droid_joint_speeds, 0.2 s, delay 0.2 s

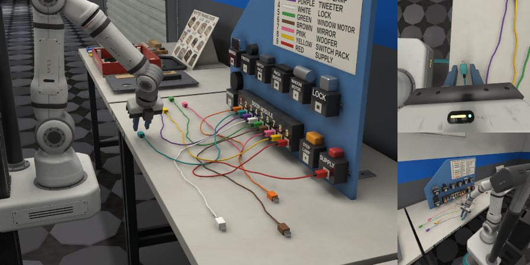R joints 6 -2 141 38 55 -129, 342 84 41, -6 51 -86, 99 12 0, 30. Torso joints 365. Base. Camera 36 -1516 604, 29 90 -34, 95 -31 -1

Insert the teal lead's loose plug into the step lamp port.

[-0.01, 0.14, 0.08, 0.09, -0.15, -0.19, 0.73, 0.000, 0.000, 0.000, 0.00]
